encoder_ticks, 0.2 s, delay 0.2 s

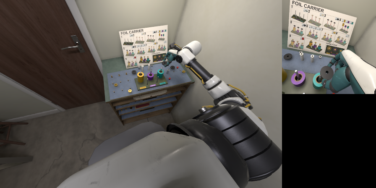R joints 4 57 106 50 -61 46, 495 -438 177, 15 35 -93, 92 -40 0, 23, tips 15 21 124, 15 73 125, 7 45 63, -10 43 56, -22 42 51. Torso joints 404. Base. Camera 57 -35 672, 47 -22 -86, -42 -91 0
2097,2692,3252,2622,1356,2566,23,15,21,124,15,73,125,7,45,63,-10,43,56,-22,42,51,404,0,0,2048

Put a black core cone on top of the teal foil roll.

2127,2646,3238,2624,1332,2503,8,16,32,122,16,62,123,7,45,63,-10,44,55,-22,42,50,404,0,0,2048
